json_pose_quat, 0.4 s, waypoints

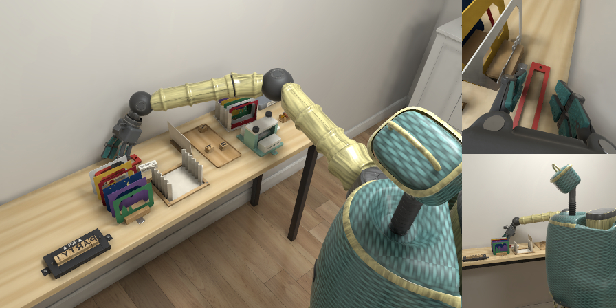R 948 -332 53, 34 49 -80, 82 -57 0, 56. Base. Camera 326 723 1179, 13 -72 -68, -97 -23 6
{"arm": {"position": [0.948, -0.332, 0.053], "rotation": [0.145, -0.840, -0.443, -0.277], "gripper": 0.056}, "base": [0.000, 0.000, 0.000]}

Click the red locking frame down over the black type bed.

{"arm": {"position": [0.944, -0.332, 0.030], "rotation": [0.144, -0.840, -0.443, -0.278]}}
